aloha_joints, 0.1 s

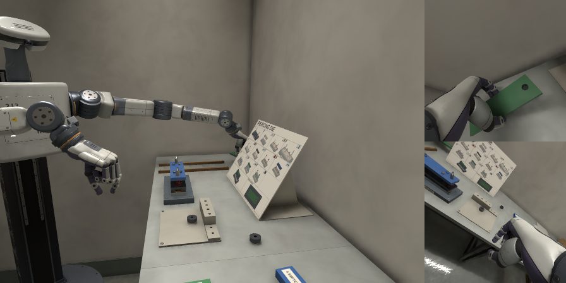R joints 88 23 -86 92 75 -56 20, 586 48 939, 3 4 -100, 62 78 4, 8, tips 15 30 124, 15 63 125, 7 43 74, -10 40 66, -22 39 59. L joints 51 79 -56 42 67 -52 39, 424 861 836, -1 -1 -100, -36 -93 2, 50, tips 15 -13 124, 24 -78 125, 7 -78 125, -10 -43 56, -22 -42 51. Torso joints 621. Base. Camera 1227 -228 1209, -67 71 -22, 73 69 0
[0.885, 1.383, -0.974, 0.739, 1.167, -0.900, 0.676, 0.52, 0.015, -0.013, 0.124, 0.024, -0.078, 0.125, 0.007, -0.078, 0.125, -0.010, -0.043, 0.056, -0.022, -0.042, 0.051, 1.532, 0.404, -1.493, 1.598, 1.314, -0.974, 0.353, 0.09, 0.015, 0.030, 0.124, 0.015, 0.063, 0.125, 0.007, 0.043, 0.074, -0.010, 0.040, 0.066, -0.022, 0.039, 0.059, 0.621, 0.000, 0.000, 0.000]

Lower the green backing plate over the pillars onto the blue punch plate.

[0.896, 1.403, -0.969, 0.769, 1.159, -0.923, 0.685, 0.37, 0.018, -0.048, 0.116, 0.023, -0.059, 0.122, 0.006, -0.061, 0.121, -0.010, -0.043, 0.056, -0.021, -0.042, 0.051, 1.531, 0.409, -1.493, 1.602, 1.314, -0.973, 0.353, 0.08, 0.015, 0.029, 0.124, 0.015, 0.064, 0.125, 0.007, 0.043, 0.073, -0.010, 0.040, 0.065, -0.021, 0.040, 0.059, 0.621, 0.000, 0.000, 0.000]
